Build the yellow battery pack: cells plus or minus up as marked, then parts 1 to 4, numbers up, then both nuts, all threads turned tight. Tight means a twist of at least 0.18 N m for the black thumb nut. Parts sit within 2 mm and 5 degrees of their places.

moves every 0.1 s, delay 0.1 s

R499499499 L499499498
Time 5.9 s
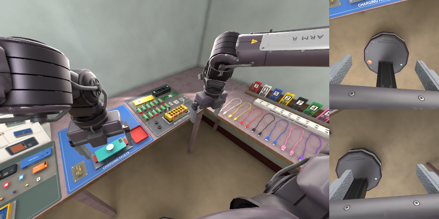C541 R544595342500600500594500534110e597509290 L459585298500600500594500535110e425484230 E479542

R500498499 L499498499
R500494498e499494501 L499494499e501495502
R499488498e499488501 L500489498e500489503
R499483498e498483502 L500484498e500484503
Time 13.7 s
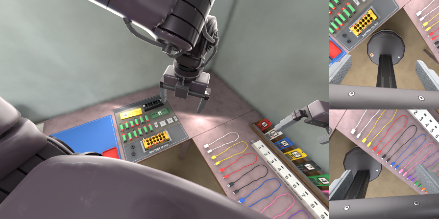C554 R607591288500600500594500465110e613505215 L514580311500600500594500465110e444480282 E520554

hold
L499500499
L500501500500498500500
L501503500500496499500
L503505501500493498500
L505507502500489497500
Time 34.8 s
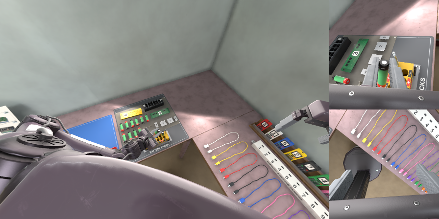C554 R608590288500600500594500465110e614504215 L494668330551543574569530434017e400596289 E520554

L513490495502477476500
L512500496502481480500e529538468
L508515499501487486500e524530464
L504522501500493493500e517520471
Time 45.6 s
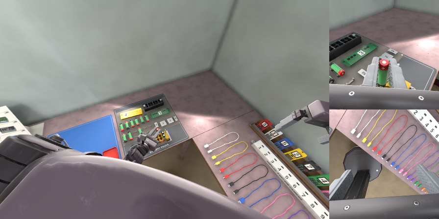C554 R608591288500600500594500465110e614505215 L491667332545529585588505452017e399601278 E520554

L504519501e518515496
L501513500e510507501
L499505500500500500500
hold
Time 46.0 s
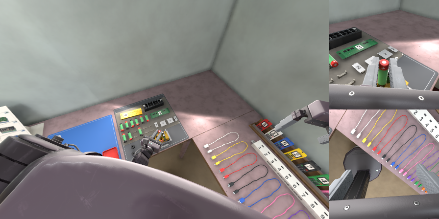C554 R608591288500600500594500465110e614504215 L493674332542526587590500457017e407609274 E520554

hold
hold
L500503499
L500507500
L499512500
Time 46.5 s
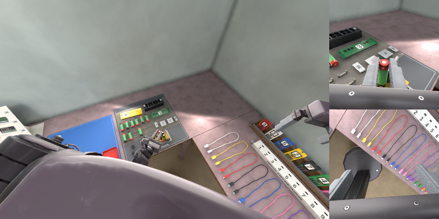C554 R608591288500600500594500465110e614505215 L493675332542526587590500457017e408610274 E520554

L499516499
L499516498
L499513499
L500508499
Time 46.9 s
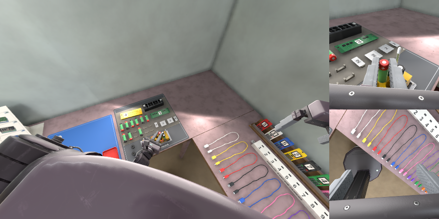C554 R608591288500600500594500465110e614505215 L493681332542526587590500457017e411612273 E520554

hold
hold
L499499499500500500510
L499499499500500500504
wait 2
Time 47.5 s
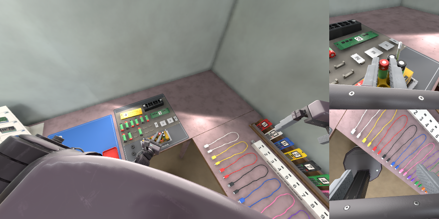C554 R608591288500600500594500465110e614505215 L493683332542526587590500457017e412613272 E520554

hold
hold
L499498499
L499488498
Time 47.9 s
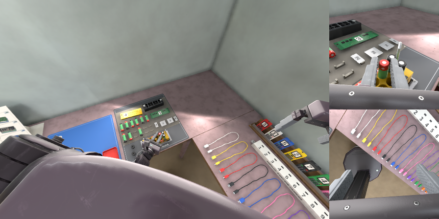C554 R608591288500600500594500465110e614505215 L493683332542526587590500457021e412613272 E520554

L497477497500501502500
L490474496500508508500
L483477496501515516500
L478486497501520522500e463454525
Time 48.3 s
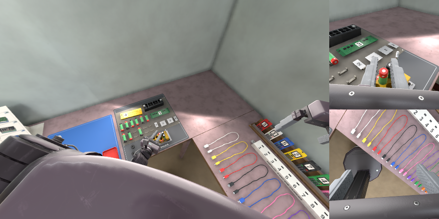C554 R608591288500600500594500465110e614505215 L490674331546530584586508450021e400603277 E520554

L476495497500523524500e467450525
L475499498500524526500
L476499498500524526500
L476499497500524526500
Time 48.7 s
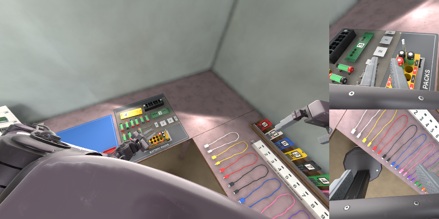C554 R608590288500600500594500465110e614504215 L481671330556547568560533428021e390586284 E520554

L476499497500524526500
L476498497500524526500
L476499497500524526500
L476499498500524526500
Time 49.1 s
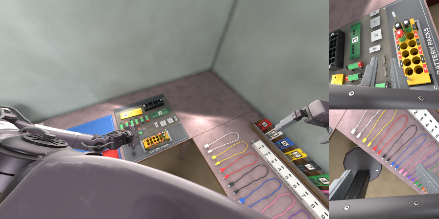C554 R608590288500600500594500465110e614504215 L469671329553572545507550413021e382564286 E520554

L476499497500524526500
L476499497500524527500
L476499497500524527500
L476499497500524526500
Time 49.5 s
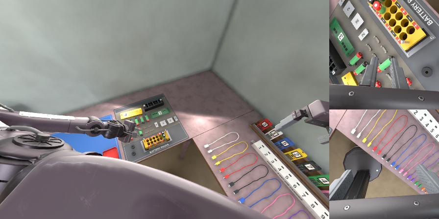C554 R608590288500600500594500465110e614504215 L460671329537588531462545419021e381559286 E520554

L476500497500523526500
L477500497500523527500
L478502497500523526500
L481515497500519522500
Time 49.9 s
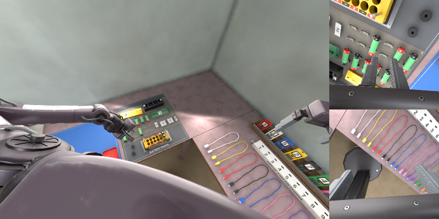C554 R608590288500600500594500465110e614504215 L449670328509597524422522441021e383561289 E520554

L486529497500514516500
L493537497499508509500
L498538498e512520509
L500530498
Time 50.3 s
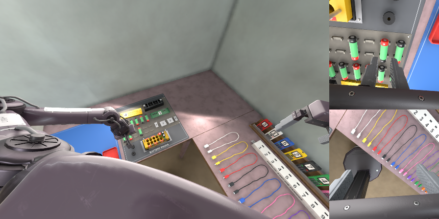C554 R608590288500600500594500465110e614504215 L443681327490597523408500460021e388571294 E520554

L500518499
L500508498
L500502499
hold
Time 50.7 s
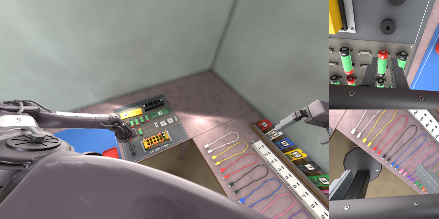C554 R608591288500600500594500465110e614505215 L443691327490597523408500460021e391575295 E520554

hold
L500507499501500500507
L501514500
L501515500
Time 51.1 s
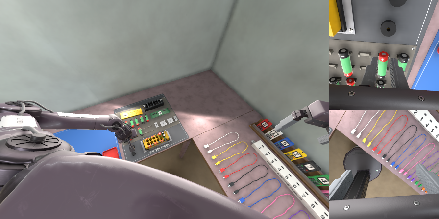C554 R608591288500600500594500465110e614505215 L443693327489597524408500460021e391576295 E520554

L501513499
L500507499
L500501499
hold
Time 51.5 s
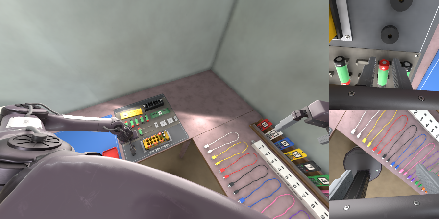C554 R608591288500600500594500465110e614505215 L443698327490597524408500460028e393579296 E520554

hold
hold
hold
L500500499500500500493
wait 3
L500499499500500500493
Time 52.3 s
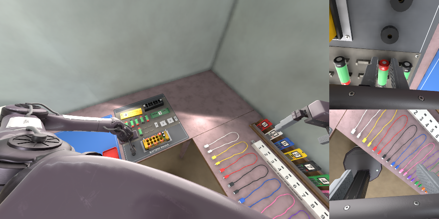C554 R608591288500600500594500465110e614505215 L443698327490597524408500460021e393579296 E520554

hold
L500499500500500500493
hold
L500493499
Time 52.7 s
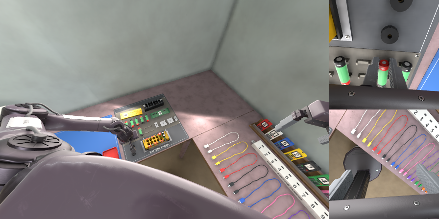C554 R608591288500600500594500465110e614505215 L443698327490597524408500460017e393579296 E520554

L500481499
L501468500500499499500
L502456499500497497500
L508457498500492491500
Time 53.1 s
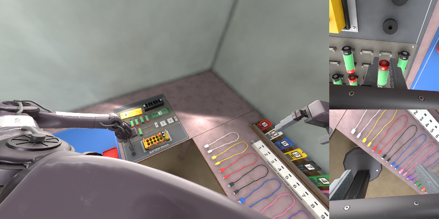C554 R608591288500600500594500465110e614504215 L444688327491597524409501459017e390575295 E520554

L516470498500483482500
L522482498501478476500
L524489499501476474500
L524492499501476474500
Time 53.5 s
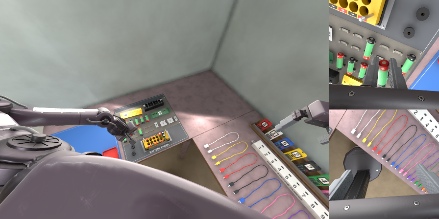C554 R608591288500600500594500465110e614505215 L451675327512596525427525437017e384564290 E520554

L524493499501476474500
L524493499501476474500
L524493498501476474500
L524493498502476474500
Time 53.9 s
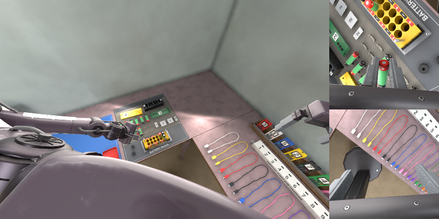C554 R608591288500600500594500465110e614505215 L462672327538586534469547417017e381561287 E520554

L524493498502476474500
L524493498501476474500
L524493498501476474500
L524493499502476474500e512536500
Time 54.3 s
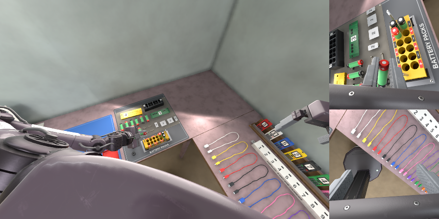C554 R608591288500600500594500465110e614505215 L473670326553567552521549415017e382567286 E520554

L524492499502476474500
L524492499501476474500
L523492498501476475500
L524492499501476475500
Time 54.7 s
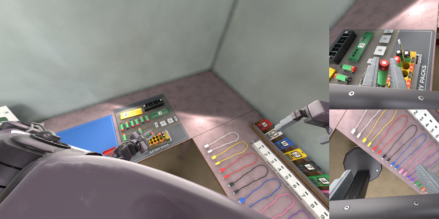C554 R608591288500600500594500465110e614505215 L483667326552545572566532432017e389585284 E520554

L524493499501475474500
L521501499501479478500
L515515501501486485500e533535474
L509522503501492492500
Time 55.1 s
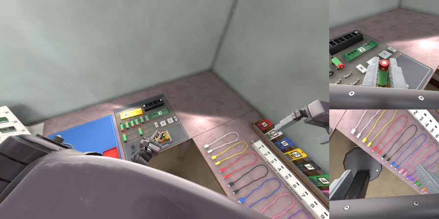C554 R608591288500600500594500465110e614505215 L493667326538528588591504459017e403606275 E520554

L503521501500497497500
L500513501
hold
hold
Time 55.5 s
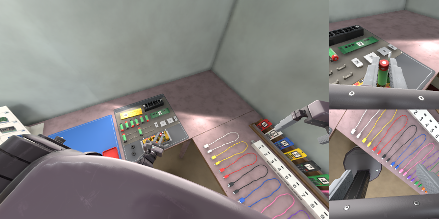C554 R608591288500600500594500465110e614505215 L495674327535526590593500463017e411613269 E520554

hold
hold
L499503500
L499507501
L499512500
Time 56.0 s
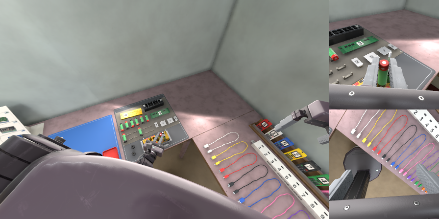C554 R608591288500600500594500465110e614505215 L495675327535526590593500463017e411614269 E520554

L499516499
L499516499
L499513499
L499507499
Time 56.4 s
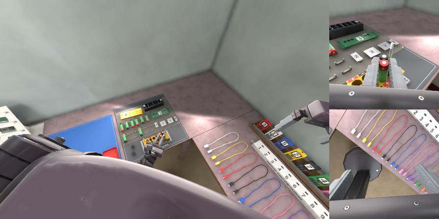C554 R608591288500600500594500465110e614505215 L495682328535526590593500463017e415616267 E520554

L499502499
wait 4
L498500499
hold
hold
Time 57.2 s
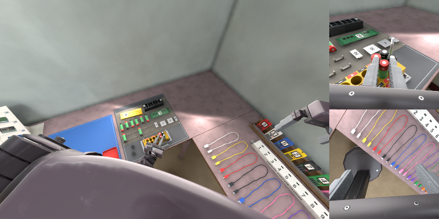C554 R608591288500600500594500465110e614505215 L495683327536526590593500463017e415616267 E520554

hold
L499500500500500500510
L499500500500500500504
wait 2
L499494499
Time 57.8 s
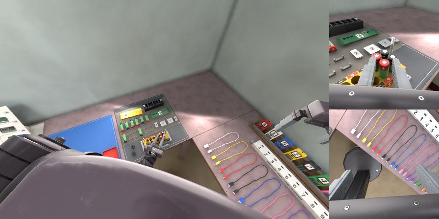C554 R608591289500600500594500465110e614505215 L495683328536526590593500463027e415616267 E520554

L498483497
L495476496500503504500
L492475498500510510500
L488482500500517515500
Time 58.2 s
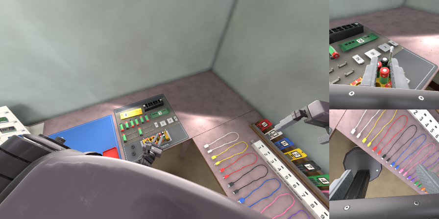C554 R608591288500600500594500465110e614505215 L493676327538528588591504459021e410613268 E520554

L485493502499521520500
L483500504499523523500e469457530
L484503504500525523500
L484503504499525523500
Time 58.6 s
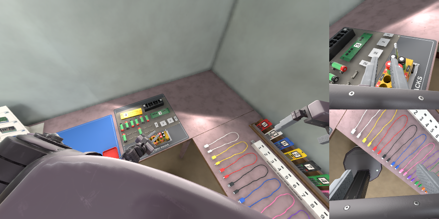C554 R608591289500600500594500465110e614505215 L487673328553543573568530433021e396597279 E520554

L484502503499524523500
L484502503499524523500
L484502503499524523500
L484502503499524523500
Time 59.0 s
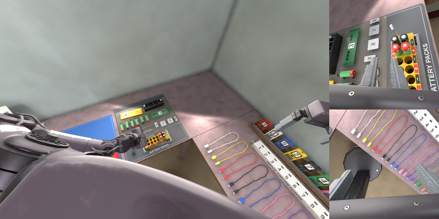C554 R608591288500600500594500465110e614505215 L479675330556567549519547414021e386575288 E520554

L485503502499525524500
L484503503499525524500
L484502502499524523500
L484502502499524523500
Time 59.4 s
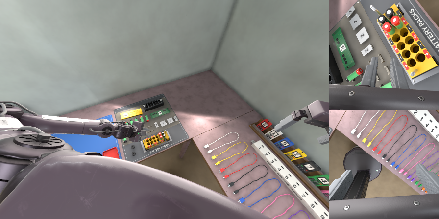C554 R608591288500600500594500465110e614505215 L472676332544585530469545416021e386569291 E520554

L484503502499524524500
L485502503499524524500
L485502502499524524500
L485504502499524524500
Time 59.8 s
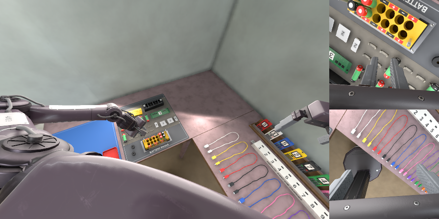C554 R608591288500600500594500465110e614505215 L465677333519597517428525435021e391572297 E520554

L484507502499523524500
L487516501499519520500e526516521
L493528500499512512500
L497530499500505506500
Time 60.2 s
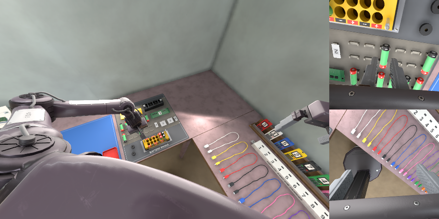C554 R608591288500600500594500465110e614505214 L460684335495599514409502459021e400578305 E520554

L498523498
L499513498500500500500
hold
L500501499
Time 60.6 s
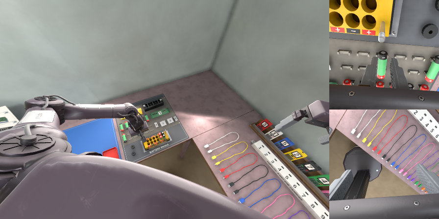C554 R608590288500600500594500465110e614505214 L460691335494599514409500460021e403581305 E520554

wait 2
L500499499
hold
L500498499
hold
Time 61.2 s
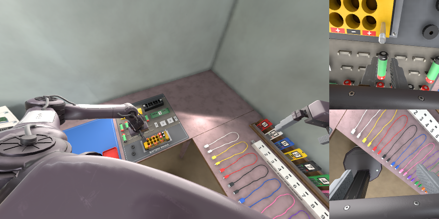C554 R608590288500600500594500465110e614505214 L460691335494599514409500459021e402582305 E520554

L500499499
hold
hold
L501507499500500500507
L501515499
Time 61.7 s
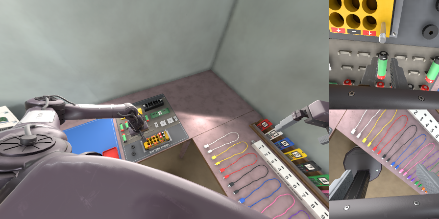C554 R608590288500600500594500465110e614505215 L460691335494599514409500459021e402581305 E520554

L500516499500501500500
L500513500
L500507500
hold
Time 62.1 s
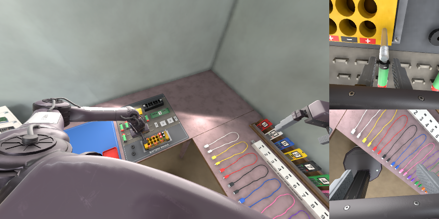C554 R608591288500600500594500465110e614505214 L460698335494599514408500460028e405585305 E520554

hold
hold
hold
L500499499500500500493
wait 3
L499500499501500500493
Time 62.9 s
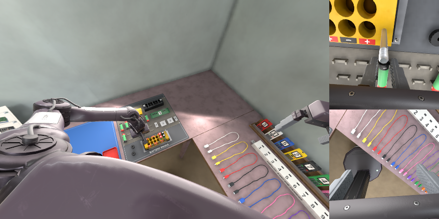C554 R608590288500600500594500465110e614505214 L460698335494599514408500460021e405585305 E520554

hold
L499500499500500500493
hold
L499493499
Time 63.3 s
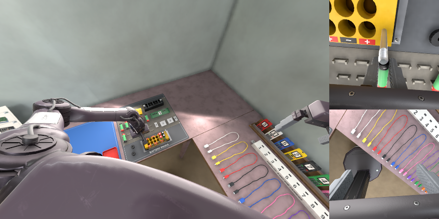C554 R608591288500600500594500465110e614505215 L460698335494599515408500460017e405585305 E520554

L500481499
L502471499500495495500
L507466498500487486500
L509470497500481479500
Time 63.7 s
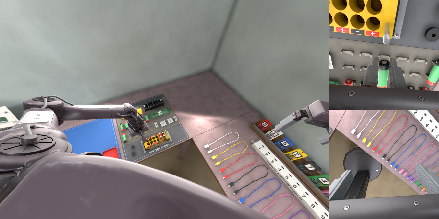C554 R607591288500600500594500465110e614505214 L462687334502599514413509452017e398579302 E520554

L511480497500478475500
L512487497500477474500
L513489497500476473500
L514489497500476473500
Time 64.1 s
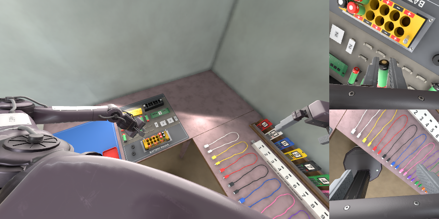C554 R608590288500600500594500465110e614505215 L467680334530594519439534429017e390572296 E520554

L514489497500476473500
L513489496500476473500
L512489496501476473500
L512489496501476473500
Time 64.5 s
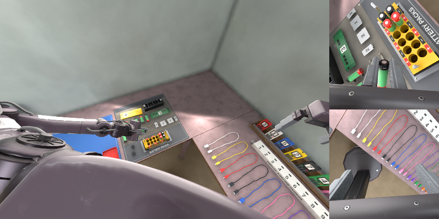C554 R608590288500600500594500465110e614505215 L472675332556576534486549414017e384568289 E520554

L513489496500476473500
L513489497500475473500e507525495
L513489497500475474500
L513488497501476474500
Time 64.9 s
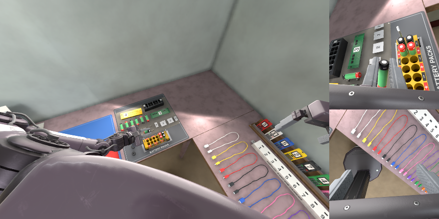C554 R608591288500600500594500465110e614505215 L478671331565551557538543418017e385576286 E520554

L513489496501476473500
L513489497500475473500
L512488497500475474500
L511497497501479478500
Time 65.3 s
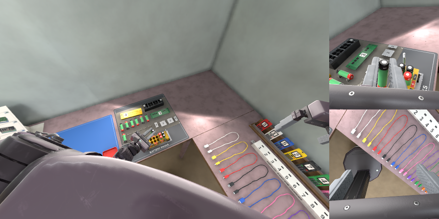C554 R608591288500600500594500465110e614505215 L484666330555526579578518440017e392593279 E520554

L509513499501485484500
L507521500500491490500
L504519500
L501513500
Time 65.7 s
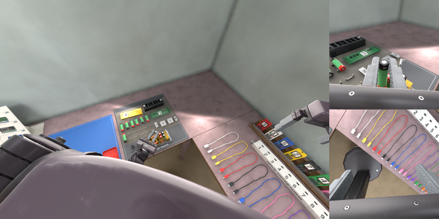C554 R608591289500600500594500465110e614505215 L488672330543515589590500457017e406610269 E520554

L499506500
L499501499500500500500
L499499499
hold
L499501500
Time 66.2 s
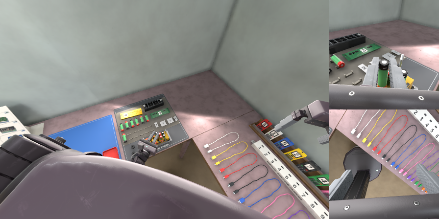C554 R608591288500600500594500465110e614505215 L488674330543515589590500457017e407611269 E520554

L499504500501500501500e504502503
L499508500
L499513500
L499516499
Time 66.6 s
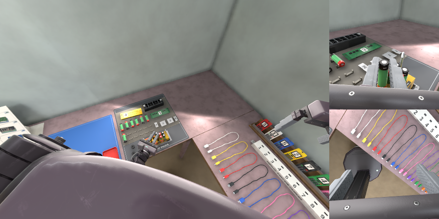C554 R608591288500600500594500465110e614505215 L488677330542515589590501457017e410613268 E520554

L499515499
L500511499
hold
hold
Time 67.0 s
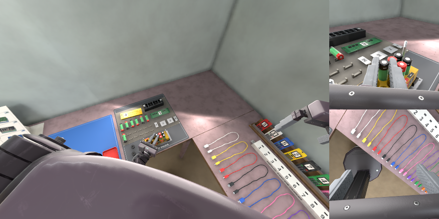C554 R608591288500600500594500465110e614505215 L488683330542515589590501457017e413615267 E520554

hold
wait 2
L498500500
hold
hold
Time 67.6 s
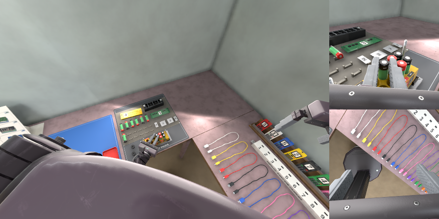C554 R608591288500600500594500465110e614505215 L487683330542515589590501457017e413615267 E520554

L499500499500500500510
L499500499500500500504
hold
hold
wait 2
